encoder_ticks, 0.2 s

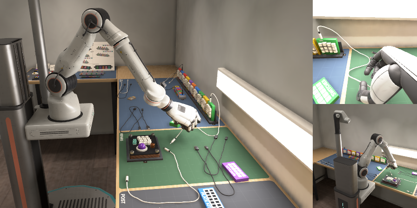R joints 21 28 118 -66 -31 100, 675 -68 52, 19 50 -85, 94 -35 0, 9, tips 25 45 155, 25 89 157, 9 62 105, -14 57 94, -31 55 84. Torso joints 498. Base. Camera 350 -1356 659, 12 93 -35, 99 -13 1
2286,2371,3386,1294,1699,3191,9,25,45,155,25,89,157,9,62,105,-14,57,94,-31,55,84,498,0,0,2048

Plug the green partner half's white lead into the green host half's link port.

2290,2363,3381,1252,1693,3228,8,24,46,155,25,88,157,9,62,106,-14,58,93,-30,55,84,498,0,0,2048
